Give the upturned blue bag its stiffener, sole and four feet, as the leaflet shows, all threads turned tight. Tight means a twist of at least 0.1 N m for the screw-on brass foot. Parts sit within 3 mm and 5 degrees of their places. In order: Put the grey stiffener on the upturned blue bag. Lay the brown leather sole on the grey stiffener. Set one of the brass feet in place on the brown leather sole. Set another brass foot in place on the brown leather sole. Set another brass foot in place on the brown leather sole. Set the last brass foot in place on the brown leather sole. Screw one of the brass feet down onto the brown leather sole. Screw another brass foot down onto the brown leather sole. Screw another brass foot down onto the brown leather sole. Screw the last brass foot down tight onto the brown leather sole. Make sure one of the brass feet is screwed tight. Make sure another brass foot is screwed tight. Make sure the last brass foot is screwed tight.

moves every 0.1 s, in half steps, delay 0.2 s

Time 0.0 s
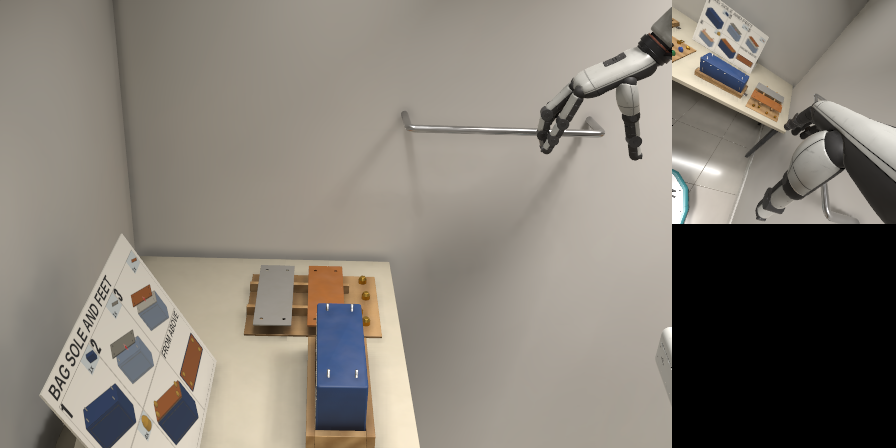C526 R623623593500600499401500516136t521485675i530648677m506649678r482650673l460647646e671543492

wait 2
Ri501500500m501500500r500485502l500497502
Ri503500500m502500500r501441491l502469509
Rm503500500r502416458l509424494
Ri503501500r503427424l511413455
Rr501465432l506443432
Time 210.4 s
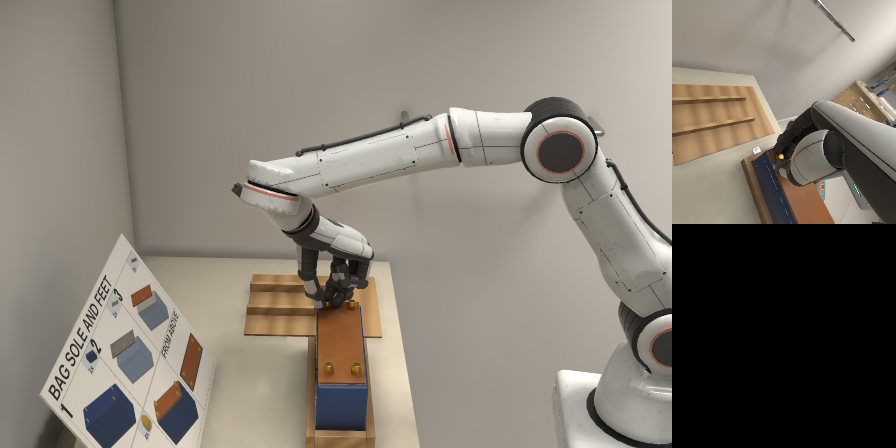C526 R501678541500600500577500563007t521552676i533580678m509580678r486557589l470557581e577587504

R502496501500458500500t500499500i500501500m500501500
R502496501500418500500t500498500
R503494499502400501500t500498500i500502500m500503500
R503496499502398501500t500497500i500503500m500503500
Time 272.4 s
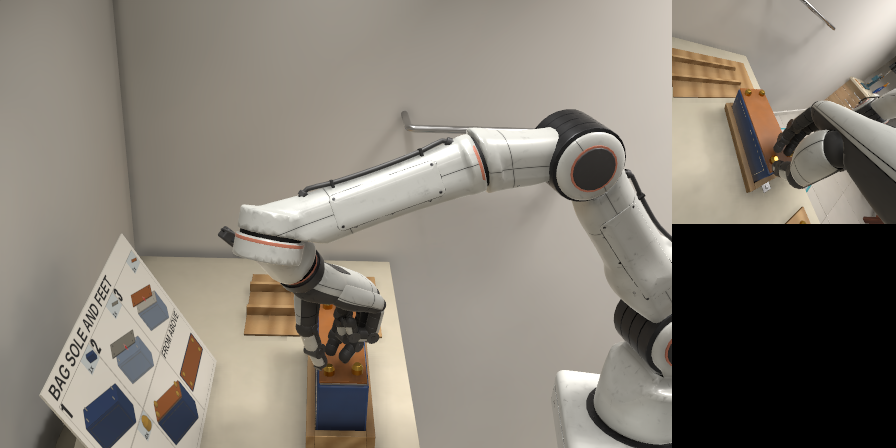C526 R502673493500600500574500568016t521549676i534582677m509589678r486557590l470556581e580586488

R524496502502414501500
R523498504502412501500
R522498506502414501500
R523496504502414501500
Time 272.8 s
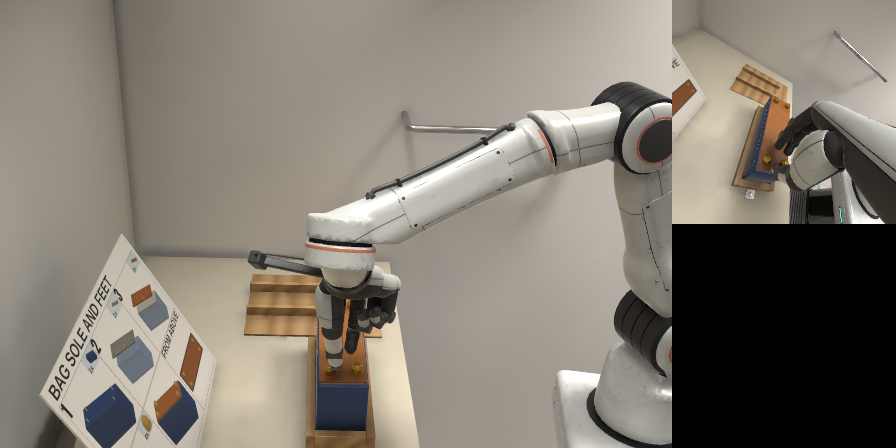C526 R507672494500600500516500599024t521544676i534589678m509590678r486557594l470556584e598576489

R524496502502414501500
R523498504500418500500
R525498505499424502500
R520498505501444503500
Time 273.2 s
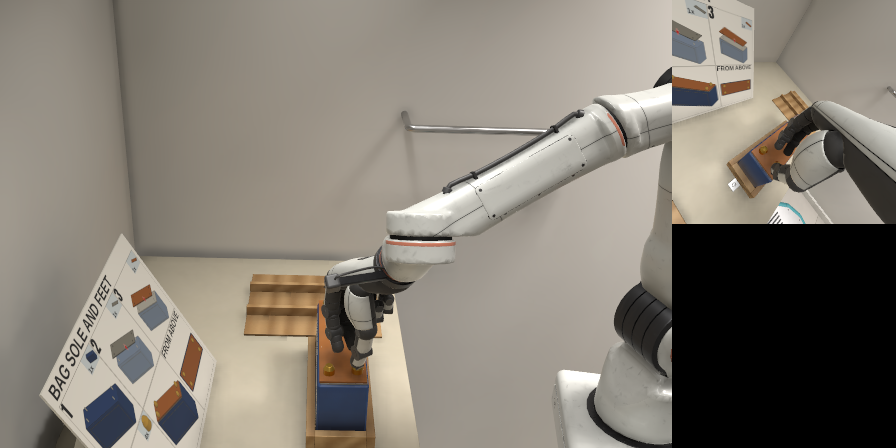C526 R511672494501600501453500588024t521544676i534589678m509590678r486557594l470556584e620570495

R516498504501460503500
R508498502499480502500
R505498503
hold
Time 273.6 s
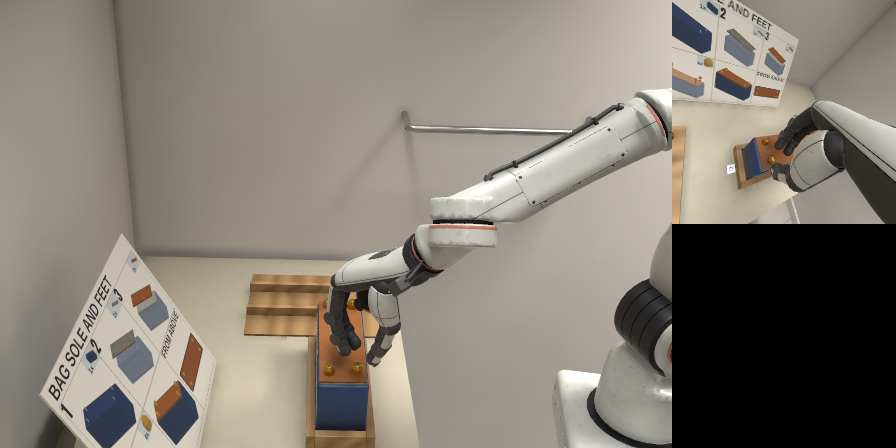C526 R515672495500600501423500564024t521544676i534589678m509590678r486557594l470556584e636569500

hold
hold
R497512496
R492524493t500502500i500498500m500497500
R492530493t500504500i500495500m500495500
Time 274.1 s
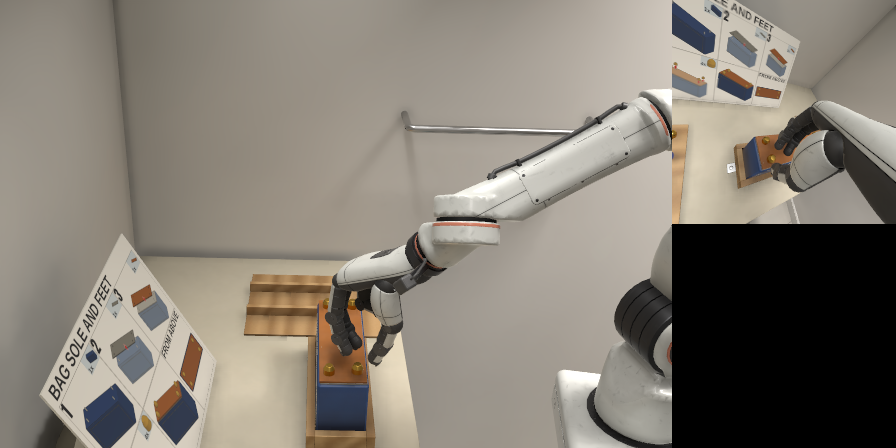C526 R515671495500600500423500563024t521544676i534589678m509590678r486557594l470556584e638570500

R497528498m500495500
R502520501t500504500i500495500m500495500
R502508501t500503500i500495500m500495500
R502502501t500503500i500495500m500494500
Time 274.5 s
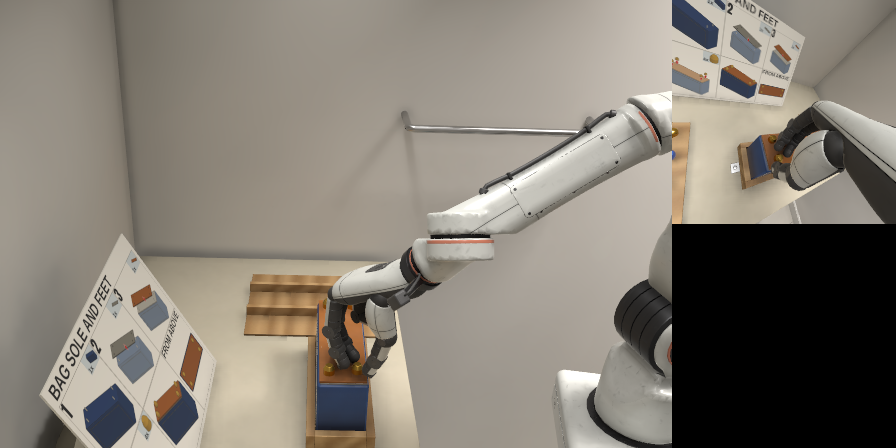C526 R514677494500600500423500563017t522547676i534585678m509585678r486557594l470556584e634569499

R502504501500506500500t499500500i500495500m500500499
R500504500498540499500t500499500i500497500m500501499
R500504500498578499500t500506498i499497499m500496498r500500499l501500499
R498502499500598500500t501507498r499500497l501500498
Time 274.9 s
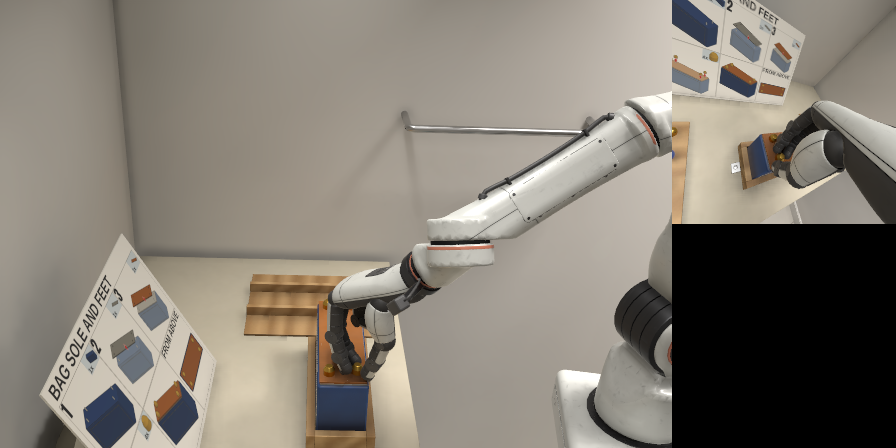C526 R514678494500600500424500565012t521548677i534581678m509582679r486557594l470556584e633569499

R500502500500606500500t501508498i499498498m500494498r500500496l501500497
R500502500499610497500i499497498m500494498r500500496l500501497
R500504500499612497500t501508498r500501496l500501497
R499504502499618497500t501509498i499496499m499494498l500501497
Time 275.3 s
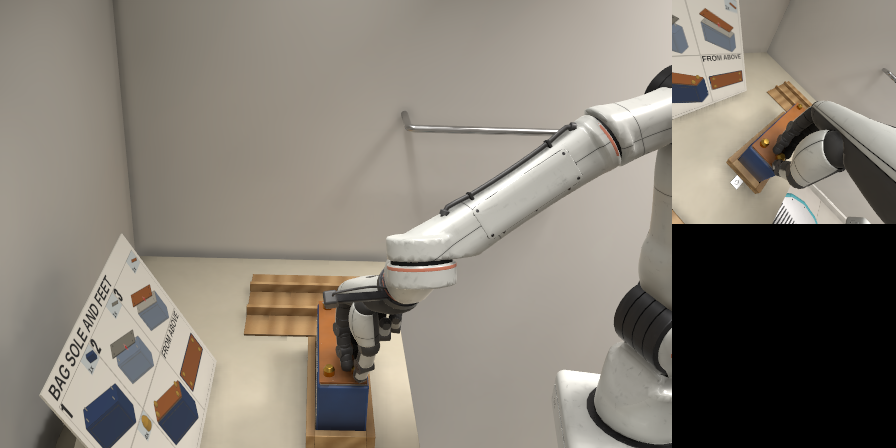C526 R513678494499600500481500598009t521550676i534579678m509582678r486557591l470556582e614571493

R499504502497620498500t501510497m499493497r499501497
R499502502497598498500t501505499i499498500m500496499r500500499l500500499
R502500501498548499500t500500499i500500499m501500500r500500501l500500501
R502496501498492499500t500499500i500501500m501501500
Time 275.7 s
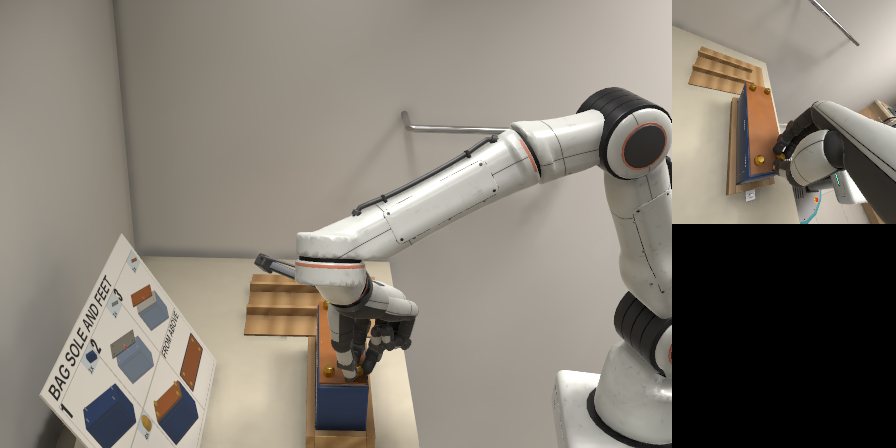C526 R513678494499600501563500578008t521551676i534579677m509582678r486558587l470557579e591579488

R504496500498432499500t500498500i500502500m500502500
R504494500500396500500t500498500i500502500m500502500r500500501
R505494498502382501500
R503494499502384501500
